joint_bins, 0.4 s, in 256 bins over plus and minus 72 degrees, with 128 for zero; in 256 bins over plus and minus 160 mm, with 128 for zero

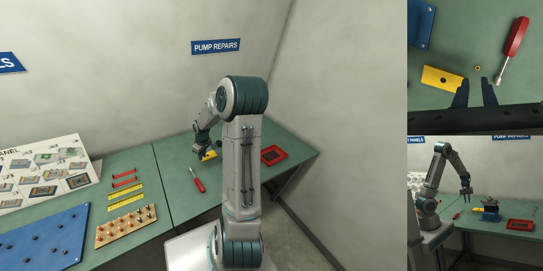R joints 21 25 17 118 -12 39 -27, 492 -52 112, -1 -1 -100, -51 86 0, 21. Torso joints 557. Base. Head -20 41. Camera 3 121 727, 71 -26 -66, -35 -94 0

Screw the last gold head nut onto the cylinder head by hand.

126 143 127 130 116 114 116 49 128 128 128 128 128 128
